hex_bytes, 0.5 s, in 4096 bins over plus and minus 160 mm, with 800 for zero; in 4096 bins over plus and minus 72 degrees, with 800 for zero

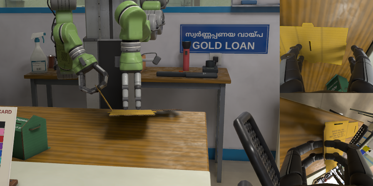R -147 352 1424, 52 81 -28, 85 -49 18, 0, tips 18 -12 129, 18 2 128, -18 2 127, -18 -13 128. L -29 323 1185, 0 100 -6, 3 -6 -100, 126, tips 18 74 147, 18 -74 146, -18 -74 147, -18 74 146. Base. Camera 442, 0 25 97, 100 1 0

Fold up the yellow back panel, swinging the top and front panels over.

8008037F77FF7EE7F7FFF80080080080080080080080080080080080080985B8127CE80A801000800800800800800800800800800800800800800800800
